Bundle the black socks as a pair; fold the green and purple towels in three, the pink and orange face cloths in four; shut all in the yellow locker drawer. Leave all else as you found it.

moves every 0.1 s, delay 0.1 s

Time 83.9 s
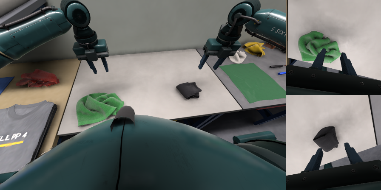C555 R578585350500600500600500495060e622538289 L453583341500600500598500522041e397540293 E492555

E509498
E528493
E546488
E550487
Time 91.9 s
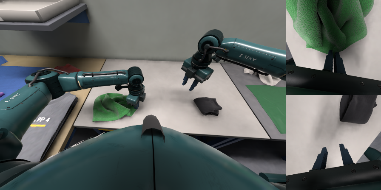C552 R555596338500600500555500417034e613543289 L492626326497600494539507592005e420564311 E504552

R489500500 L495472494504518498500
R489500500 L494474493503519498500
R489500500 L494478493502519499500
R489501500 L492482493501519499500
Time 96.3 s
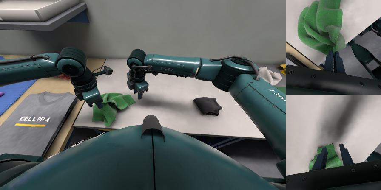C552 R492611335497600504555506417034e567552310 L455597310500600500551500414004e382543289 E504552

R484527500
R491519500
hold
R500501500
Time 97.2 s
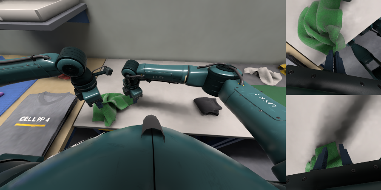C552 R487620335496600506555507417031e560557309 L455597310500600500551500414004e382543289 E504552

R501510502
R501506502
R500502501
hold
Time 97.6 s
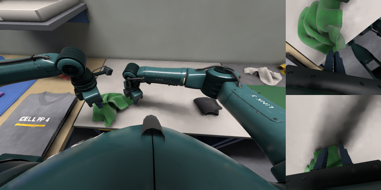C552 R487624335496600506555507417031e560559309 L455597310500600500551500414004e382543289 E504552

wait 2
R500501500
R500503500
R500504500
R500503500
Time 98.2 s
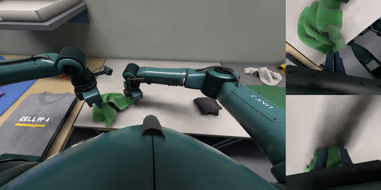C552 R487625335496600506555507417031e560559309 L455597310500600500551500414004e382543289 E504552

R500503500
R500504500
R500504500
R500504500
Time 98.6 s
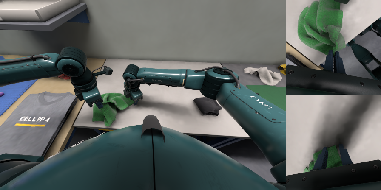C552 R487626336496600506555507417031e559560308 L455597310500600500551500414004e382543289 E504552

hold
R500503500
hold
hold
R500503500500500500489
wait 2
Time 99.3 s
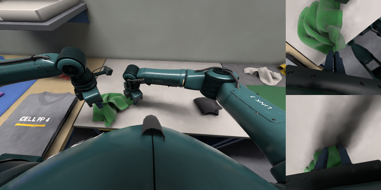C552 R486626336496600506555508417025e559560308 L455597310500600500551500414004e382543289 E504552

hold
R501503499499500499490
R501503499499500499490
R501504499499500500494
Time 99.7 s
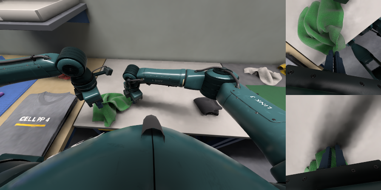C552 R486626336496600506555508417011e559560309 L455597310500600500551500414004e382543289 E504552

R501504499499500500494
R501503499499500499494
R501503499500500499494
hold
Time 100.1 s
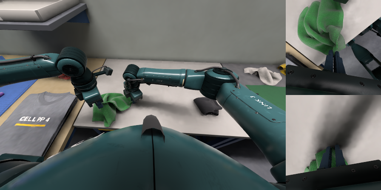C552 R486626336495600506555507417011e559560308 L455597310500600500551500414004e382543289 E504552

hold
R502504499
hold
R502504499499500499500
hold
R501503499499500499490
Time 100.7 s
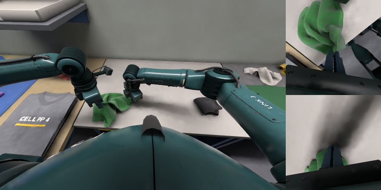C552 R486626336495600507555508417004e560560309 L455597310500600500551500414004e382543289 E504552

hold
R501504499
hold
hold
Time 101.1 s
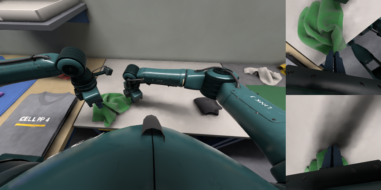C552 R486626336495600506555508417003e559560309 L455597310500600500551500414004e382543289 E504552

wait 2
R511490497500505500500 L500495503501506501500
R520477495501509500500 L500489505502511501500
R523468496502512501500 L501485507503513501500
R521467496502512500500 L501485507503513501500
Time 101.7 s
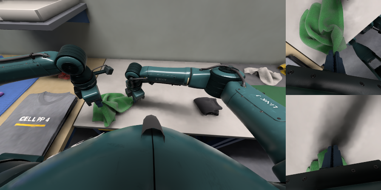C553 R490621335496600507550508414003e564557309 L455595311500600501545501411004e383542289 E504552

R520466497501512500500 L501485508502513501500
R519466497501512500500 L502484510502513501500
R518466498502512501500 L502483510503513501500
R516466498502512501500 L502482511503513501500
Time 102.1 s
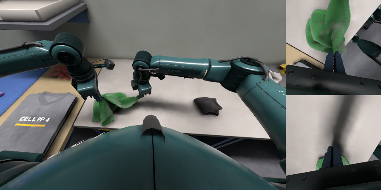C553 R499607333496599510534511407003e574551309 L455588315499600505527505404004e384540291 E504552

R515465500503511500500 L502481512504512501500
R513465501503510500500 L502480512505510501500
R512464502505509500500 L502479513507508501500
R512465502507507500500 L503478515508505501500e502488503
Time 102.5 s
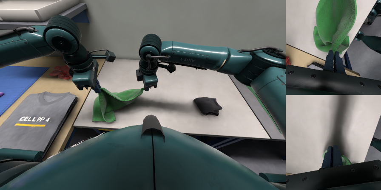C553 R505593333498599515519515403003e580544308 L456580320499599510511510401004e385537293 E504552

R511463503508507500500 L503477517509504500500
R511463503508507501500 L503475518509505500500
R510463503507507501500 L503474519509505500500
R510463504507507500500 L504473521510504500500
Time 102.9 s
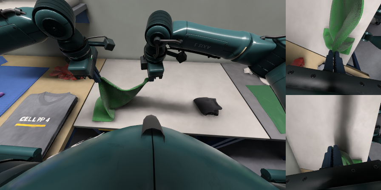C552 R510578334499597525509525404003e584536307 L457571326500598522503522403004e386533294 E504552

R508461504508507500500 L505472522510504500490
R507461504508506500500e504468494 L505472522509505500500
R506460505508506501500e503467493 L504469523509505500500
R506463506507506501500e500474494 L504471522509504501500
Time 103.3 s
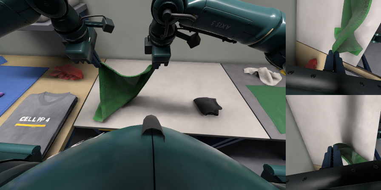C553 R513562336501593535500535407003e586526305 L459559335502594535497535406004e389529296 E504552

R503477504505505500500e499486497 L503481514
R501491502 L501493506503501500500
hold
R500500500
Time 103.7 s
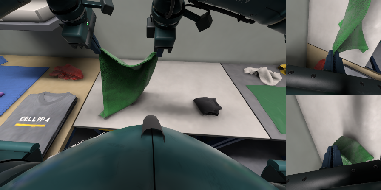C553 R515552337504591542494542409003e586518304 L460551341502591542493542409004e391526297 E504552

hold
hold
hold
R500498500 L500497500
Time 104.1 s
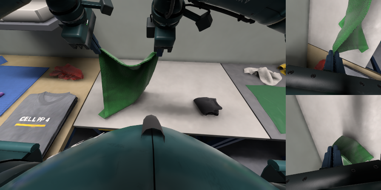C552 R515552338504591542494542409003e586518304 L460551341503591542493542410004e391526297 E504552

R500492500e501492500 L500491500e500490500
R500484500e501483500 L500484500e500481500
R500477499e501476500 L500478500e500475500
R500473499e501474499 L500473500e501474500
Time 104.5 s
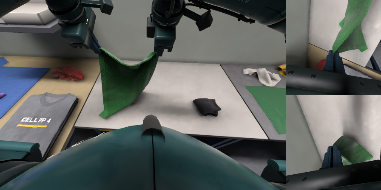C553 R515552337504591542494542409003e586518304 L460551341503591542493542410004e391526297 E504552

R500471500e500475499 L500471500e501474500
R500475500e500478500 L500475500e501477500
R500478500e500479500 L500477500e501478501
R500479501e501478500 L500479500e500478500
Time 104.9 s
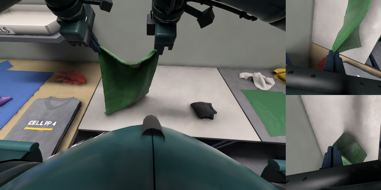C552 R515550337504591542494542409003e586518304 L460549341503591542493542410004e391525297 E504552

R500477500e501477500 L500477500e500477500
R500477500e501477500 L500477500e500477500
R500478500e501477500 L500477500e500477500
R500481500e501478500 L500481500e499478500
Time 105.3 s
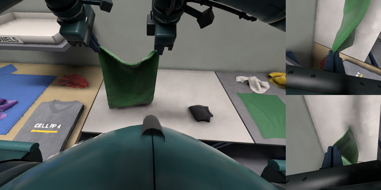C552 R515550337504591542494542409003e586518304 L460550341503591542493542410004e391525297 E504552

R500487500e502484500 L500487500e499483499
R500494500
hold
hold
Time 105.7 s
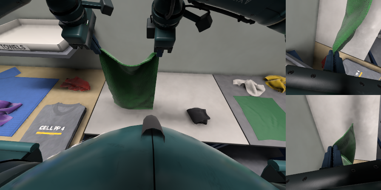C552 R515552337504591542494542409003e586518304 L460551341503591542493542410004e390526297 E504552

hold
hold
hold
hold
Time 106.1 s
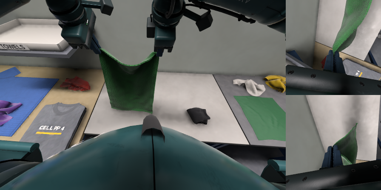C552 R515552337504591542494542409003e586518304 L460551341503591542493542410004e390526297 E504552

R501487510505500500500 L500487510505500500500
R503475519510500500500 L500475519510500499500
R504468524513500500500 L500468524512500499500
R504468523513500500500 L500469524513500499500
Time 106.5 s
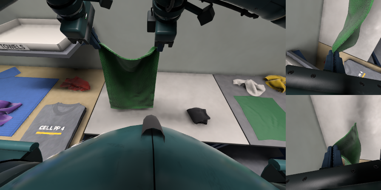C553 R515547341504588548494548412003e586516303 L460546345503588548494548412004e391524297 E504552

R503468524513500499500 L500469525513500499500
R503468524512500499500 L500469524513500499500
R503468523512500499500 L500469524513500499500
R503470521512500500500 L500471522512499499500
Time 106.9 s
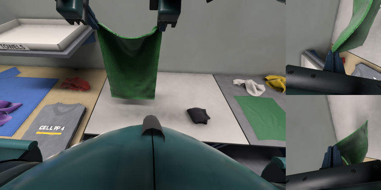C552 R517534351504578562495562422003e585511302 L460533355504578562494562422004e393521298 E504552

R502481514508500500500 L500481514508500499500
hold
R500499501501500500500 L499499501501500500500
hold
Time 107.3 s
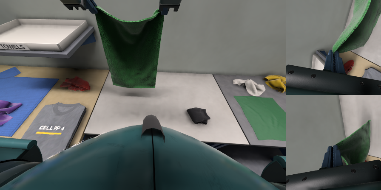C552 R517525357504571570495570429003e585508301 L460525361505571571495571430004e394520299 E504552

R500500499
hold
hold
hold
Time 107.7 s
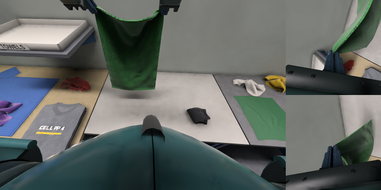C552 R517525357504571570495571429003e585508301 L460525361505571571495571430004e394520299 E504552

hold
hold
hold
hold
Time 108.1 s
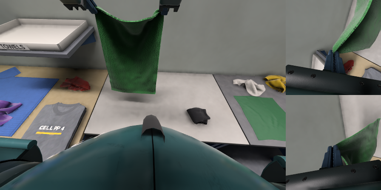C552 R517526357504571570495571429003e585508301 L460525361505571571495571430004e394520299 E504552

hold
hold
hold
hold
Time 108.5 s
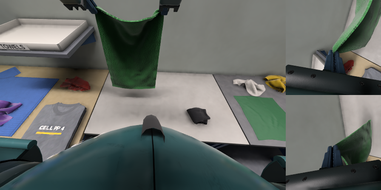C552 R517526357504571570495571429003e585508301 L460525361505571571495571430004e394520299 E504552

hold
hold
hold
hold
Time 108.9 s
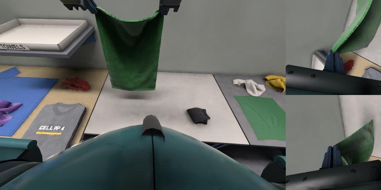C552 R517526357504571570495571429003e585508301 L460525361505571571495571430004e394520299 E504552

hold
hold
hold
hold
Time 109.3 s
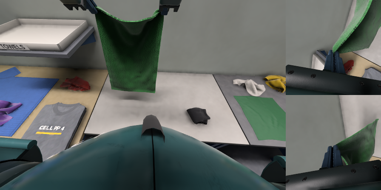C552 R517526357504571570495571429003e585508301 L460525361505571571495571430004e394520299 E504552

hold
hold
hold
hold
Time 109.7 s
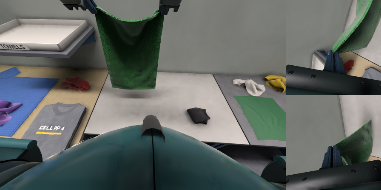C552 R517526357504571570495571429003e585508301 L460525361505571571495571430004e394520299 E504552

hold
hold
hold
hold
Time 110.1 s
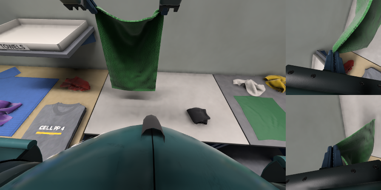C552 R517526357504571570495571429003e585508301 L460525361505571571495571430004e394520299 E504552

hold
hold
R497500506 L494500505
R494500511 L488501511e495501496
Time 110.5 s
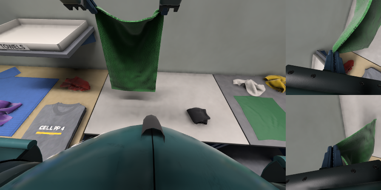C552 R517526357504571570495571429003e585508301 L460525361505571571495571430004e394520299 E504552

R492501514 L484501515e494501495
R492500514 L484500515
R494500514501500500500 L485500514
R494500514 L485500514
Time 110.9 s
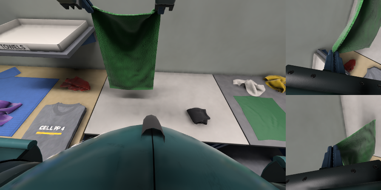C553 R515526362504571570495570429003e582509302 L455526367505571570495571429004e392521297 E504552

R493500514 L485500514
R492500513 L485500514
R493500513 L484500514
R494501513 L485500513500499500500
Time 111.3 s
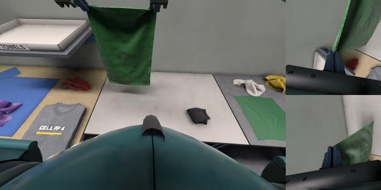C553 R512526368504571571495571430003e577509303 L448526372505571570495571429004e390522296 E504552

R497500508501501499500 L490500508
R500500503 L496500503
hold
hold
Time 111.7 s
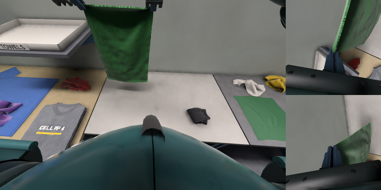C553 R509526371505570571495571430003e574509304 L445526376505571570495570429004e390523296 E504552

hold
R502502500 L499502500
R502508500e501508500 L499508500e499507499
R503515500e501516500 L499516500e499515499
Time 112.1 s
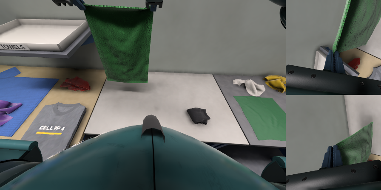C553 R509526371505570571495571430003e574509304 L445526376505571570495571429004e390523296 E504552

R503522501e502522500 L499523500e499521499
R502524501e502522500 L499525500e499522499
R502524500e502522500 L499525499e499522499
R502521499e501520499 L498522499e499521499
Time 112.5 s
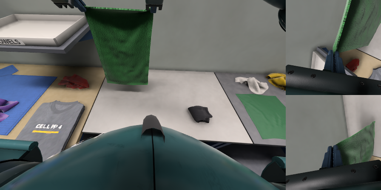C553 R509528371505570571495571430003e574510305 L445528376505571570495571429004e390523296 E504552

R503522499e501522499 L498522499e500522500
R502522500e501523500 L499522500e500523500
R502520500e501521500 L499520500e500521500
R502519500e501519499 L499519500e500520500
